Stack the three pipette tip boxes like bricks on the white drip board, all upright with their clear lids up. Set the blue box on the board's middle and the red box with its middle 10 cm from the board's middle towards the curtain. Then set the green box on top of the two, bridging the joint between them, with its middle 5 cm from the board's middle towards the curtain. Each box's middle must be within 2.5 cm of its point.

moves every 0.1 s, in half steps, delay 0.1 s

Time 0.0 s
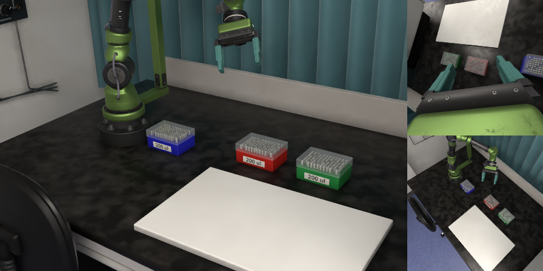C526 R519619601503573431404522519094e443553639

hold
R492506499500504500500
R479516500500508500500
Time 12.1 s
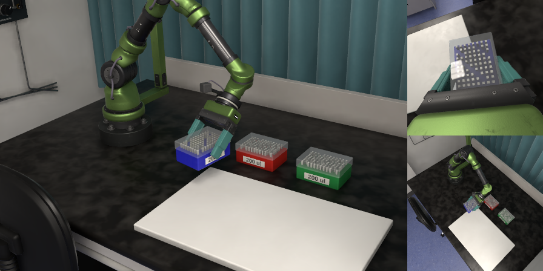C526 R491661559450569448427499568088e472568620

R524500459500462500500
R524500459500462500500
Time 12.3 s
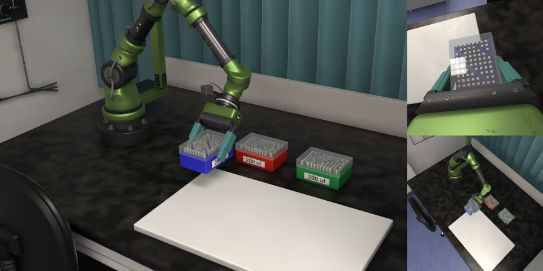C526 R493661554459569441418500557088e471567620

R524498459500462500500
R524498459500462500500
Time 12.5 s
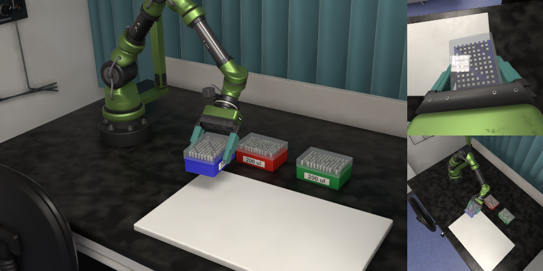C526 R496661550467569435411500545088e470567619

R526500460500462500500
R526500460501464498500
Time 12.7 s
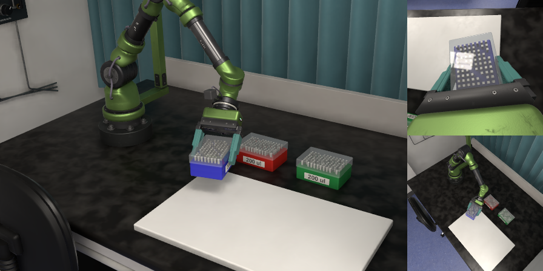C526 R499661545477569432405499531088e468566618

R525500462501462498500
R525498462500462500500
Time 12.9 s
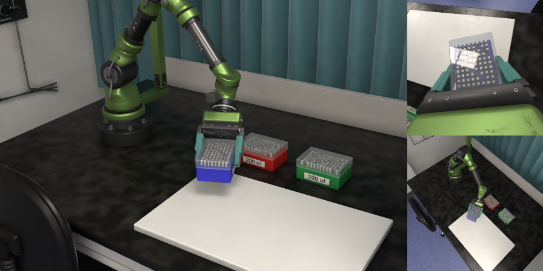C526 R501661541487569429402500518088e467566617

R524498464500462500500
R525498462500462500500
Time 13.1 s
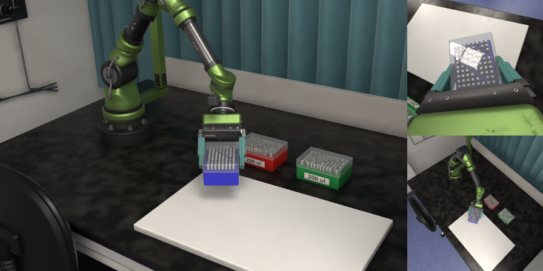C526 R504661537497569428400500504088e466566616

R524500464498462499500
R526500464498464499500
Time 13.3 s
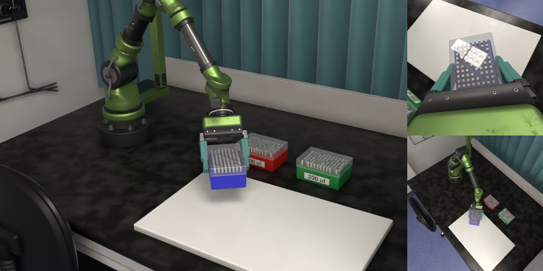C526 R508661532510569429401499486088e465566613

R526500464501464498500
R524498464500462500500
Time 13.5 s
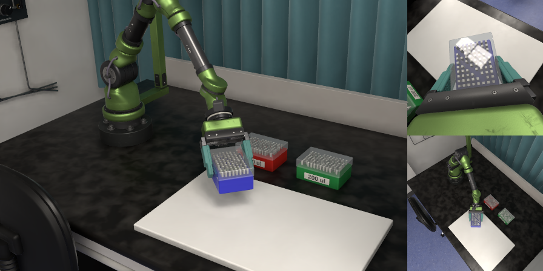C526 R510661529517569430403499476088e465566612

R524500466500462500500
R526500466500462500500
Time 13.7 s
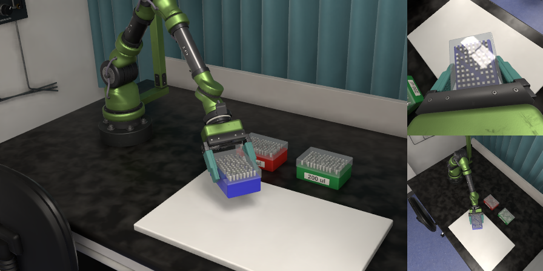C526 R512661525527569433407499462088e464567608

R524500466500462500500
R524500466501462498500
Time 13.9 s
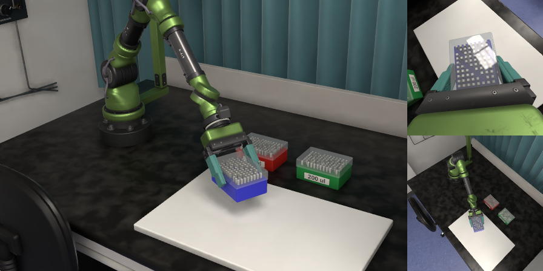C526 R515662521536570438414499450088e460569602

R526500464501462498500
R528500461498462499500
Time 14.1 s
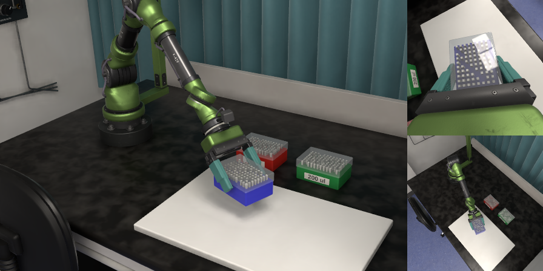C526 R517662518544570444422500438088e454571595

R529504457498464499500
R529510450499472497500
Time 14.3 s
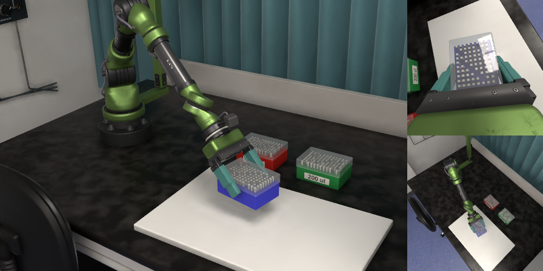C526 R520662514552570450431500428088e450574589

R529516449501480498500
R521516463500490500500
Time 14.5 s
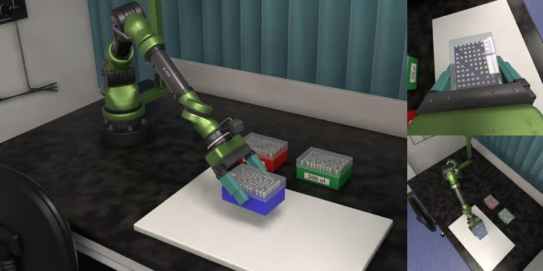C526 R523663508557569456440500420088e449580583

R511514480
hold
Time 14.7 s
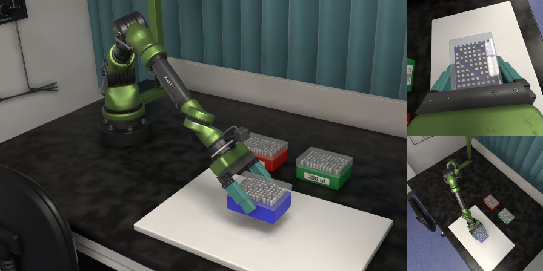C526 R526665504559570460443500418088e451585580

R501502498
hold
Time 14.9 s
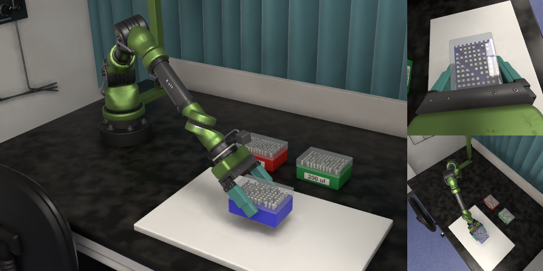C526 R526666503559570459443500418088e451586579

hold
R500510500
R502520501
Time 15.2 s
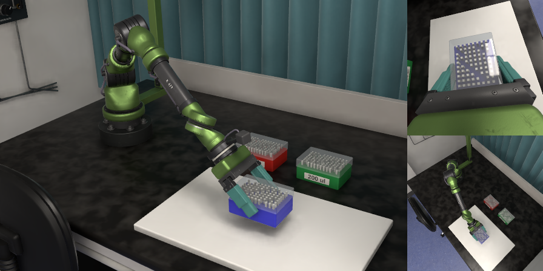C526 R526666503559569459443500418088e451586579

R502528501501498498500
R502530501
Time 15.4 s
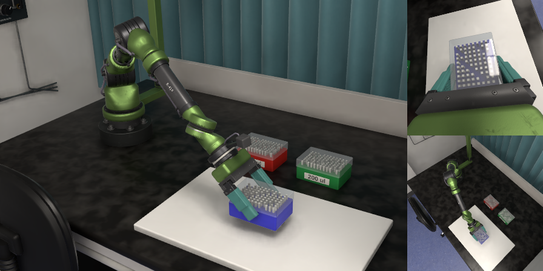C526 R527670503560569459444500417088e451588577

R500526500
R500518500500500500510
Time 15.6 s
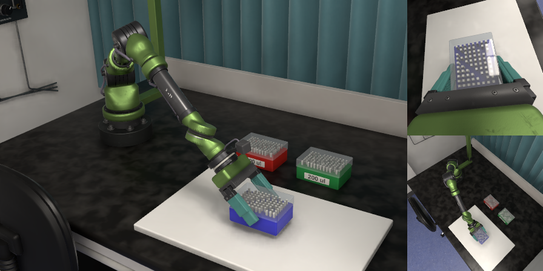C526 R527672503560569460444500417088e450589576

hold
R500502500
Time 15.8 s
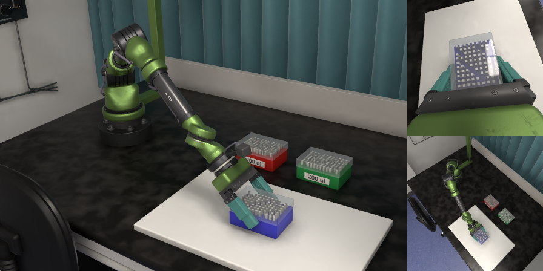C526 R527674503560569459444500417090e450591575

hold
hold
hold
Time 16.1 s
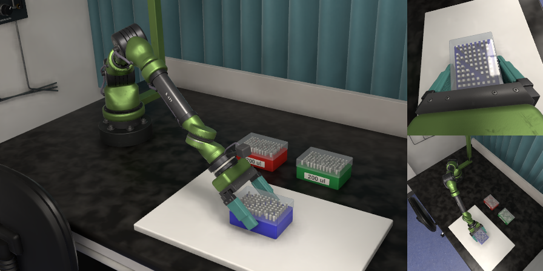C526 R527674503560569460444500417094e450591575

R491484508
R480464515
R469442519
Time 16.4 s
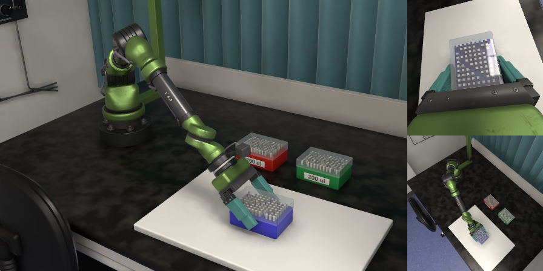C526 R525671504560569460444500417094e448587577

R461428529
R463428549
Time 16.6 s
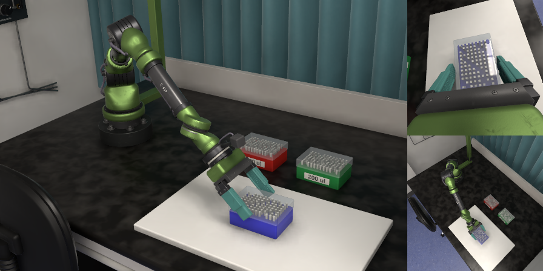C526 R523667506560569459444500417094e446584578

R469438570501500503500
R482456589
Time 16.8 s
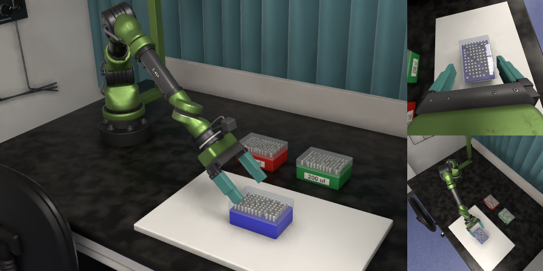C526 R518657512560569459444500417094e441573588

R492472601501502503500
R501486606503502503500
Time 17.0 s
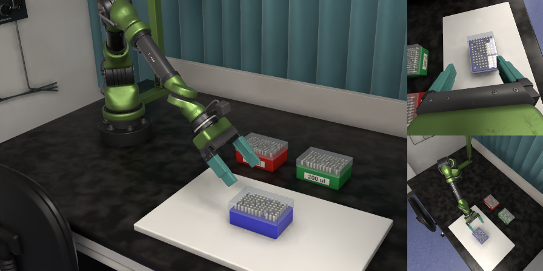C526 R516653520559569459444500417094e440570591

R507492607
R509496608503500503500
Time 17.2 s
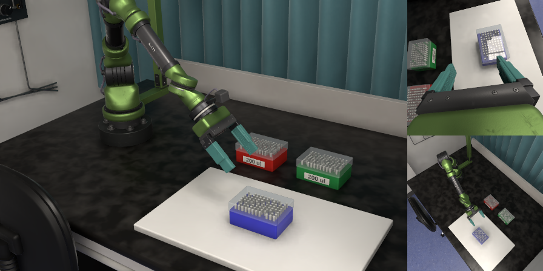C526 R516652531558570459443500418094e439564598

R508500606503502503500
R511500609503502503500
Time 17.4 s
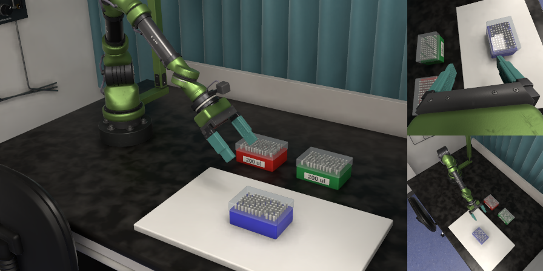C526 R517651542557571460443500418094e438561605

R511502609
R510502606503500503500
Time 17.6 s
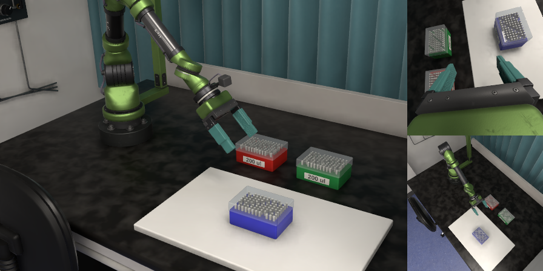C526 R518651554556572460442500419094e438558611

R510504604503502503500
R514508606503500503500
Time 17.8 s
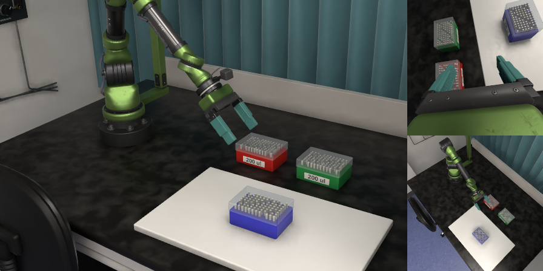C526 R519651565556573460441500419094e439556618

R515518602
R522534587501502503500e525502508
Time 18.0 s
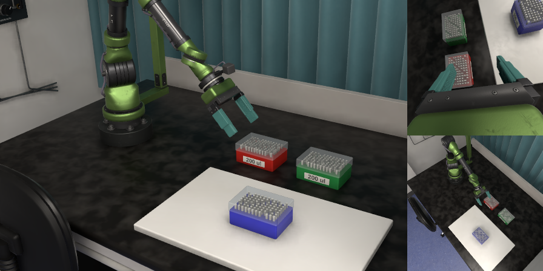C526 R520652577555574460441500419094e440554625

R526546567501502503500
R525546540501500503500
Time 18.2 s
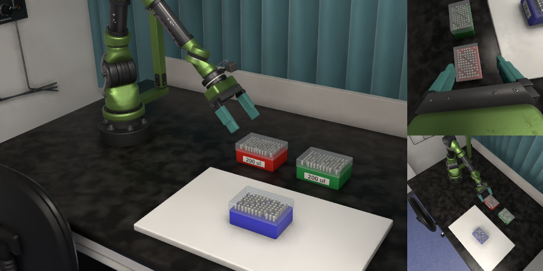C526 R522655586554574460440500420094e442554626

R518536514
R512522502
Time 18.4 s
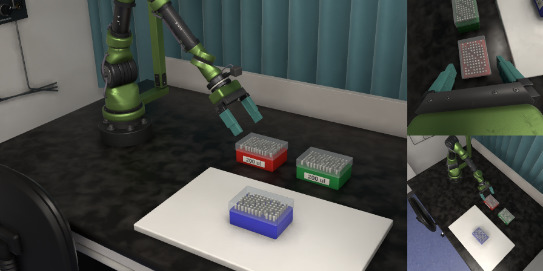C526 R525660591553575460440500420094e447556623

R505512497
hold
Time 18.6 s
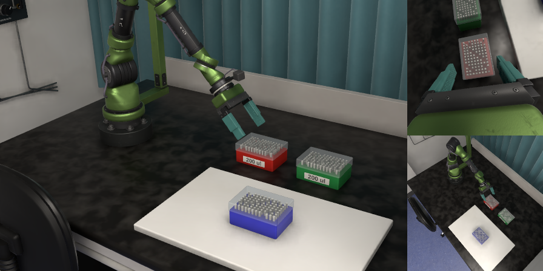C526 R527663592553575460440500420094e450557620

hold
hold
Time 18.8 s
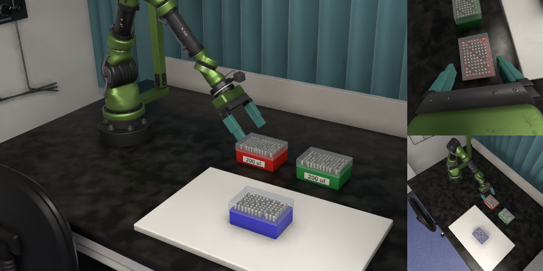C526 R527663591553575461440500420094e450558619

R504510493
R510522489
R516534484
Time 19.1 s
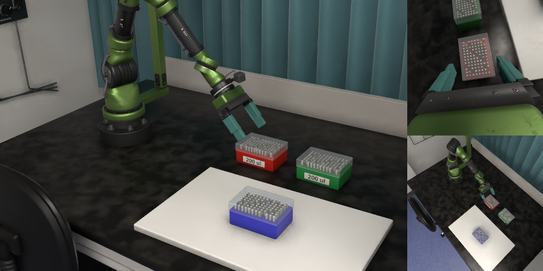C526 R527664591553575461440500420094e451558618

R523542482
R525548481
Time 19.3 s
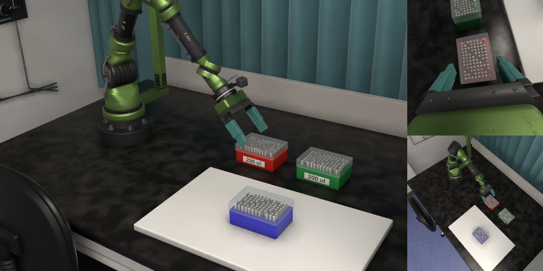C526 R529668589553575461440500420094e454561614

R525546483
R519534487
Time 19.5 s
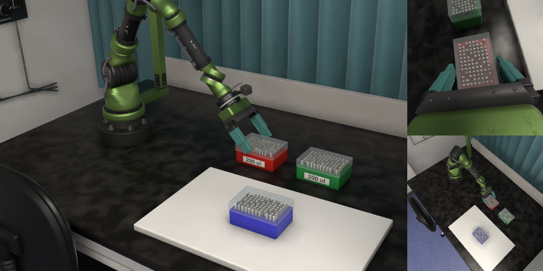C526 R531673587553575461440500420094e458565609

R511522491500500500481
R506512494
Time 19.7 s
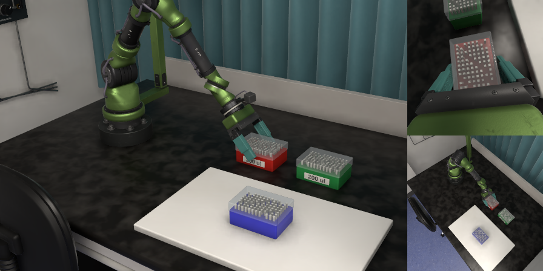C526 R534677586553575461440500420094e462568605

R503506497
hold
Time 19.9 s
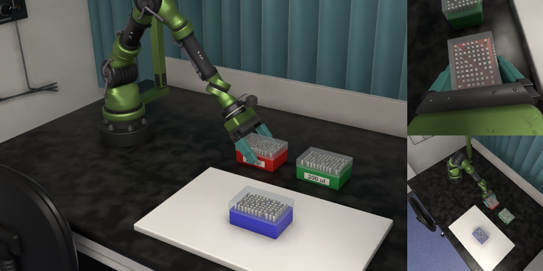C526 R534678585553575461440500420094e463569604

hold
hold
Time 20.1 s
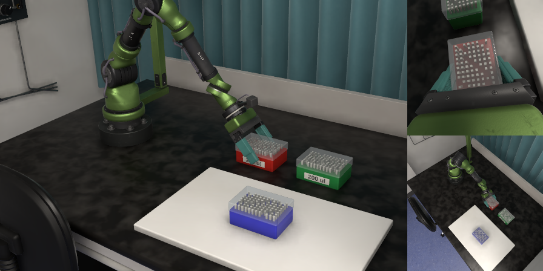C526 R535679585553575461440500420088e463569603

hold
R500482500
R501462498
R502436488
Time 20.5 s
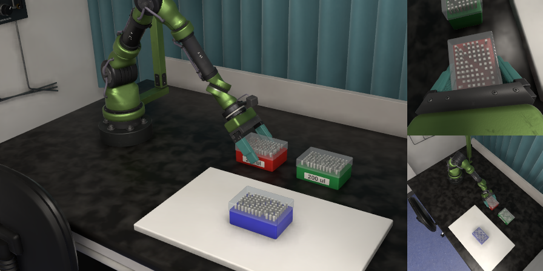C526 R534677585553575461440500420088e462569604

R502422473
R505426451500498500500
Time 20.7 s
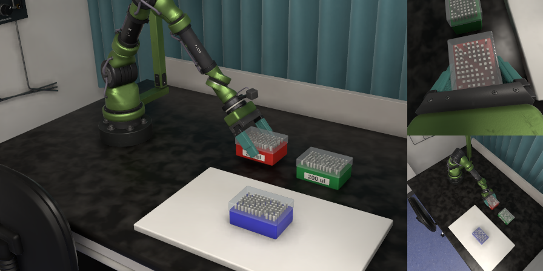C526 R535671584553575461440500420088e459565609

R509440434
R511456421
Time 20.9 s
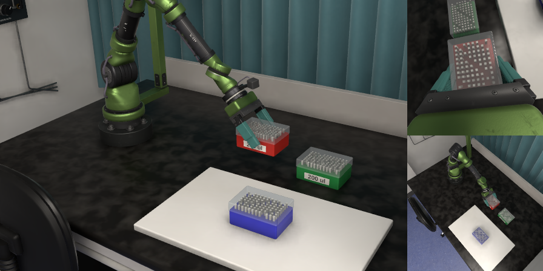C526 R535663579553575461441500419088e455561614

R512470418499498497500e494508473
R512484411e481522431
